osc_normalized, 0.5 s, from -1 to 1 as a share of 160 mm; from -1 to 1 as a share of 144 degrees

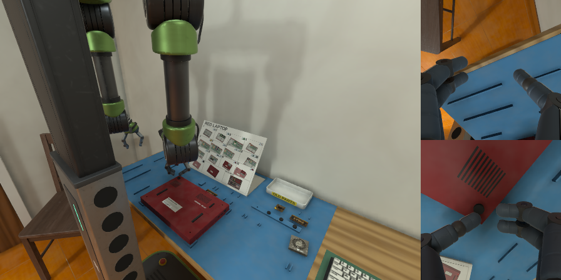R 278 89 62, -16 16 -97, -69 69 23, 18, tips 0 -21 133, 12 15 131, -12 15 131. L 267 495 107, 0 1 -100, 86 -50 0, 61, tips 0 39 146, 12 -38 147, -12 -38 147. Base. Camera -245 -626 652, 68 61 -41, 67 -74 0

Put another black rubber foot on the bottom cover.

[0.046, -0.188, -0.003, -0.003, -0.004, -0.007, 0.72, 0.000, -0.008, -0.003, 0.000, 0.012, 0.000, 0.000, 0.011, 0.000, 0.000, 0.000, 0.000, 0.000, 0.000, 0.000, 0.04, 0.000, 0.000, 0.000, 0.000, 0.000, 0.000, 0.000, 0.000, 0.000, 0.000, 0.000, 0.000]
